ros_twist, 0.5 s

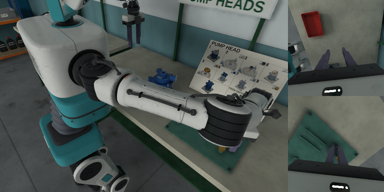R 456 -512 15, 0 0 -100, -76 -65 0, 12. L 488 216 219, 0 0 -100, 99 12 0, 52. Base. Camera -101 -614 625, 49 61 -63, 78 -62 1

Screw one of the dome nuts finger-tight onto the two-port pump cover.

right_twist: {linear: {x: -0.002, y: 0.023, z: 0.058}, angular: {x: 0.00, y: 0.00, z: 0.04}}
right_gripper: {position: 0.000}
left_twist: {linear: {x: 0.000, y: 0.000, z: 0.000}, angular: {x: 0.00, y: 0.00, z: 0.00}}
left_gripper: {position: 0.052}
cmd_vel: {linear: {x: 0.000, y: 0.000}, angular: {z: 0.000}}
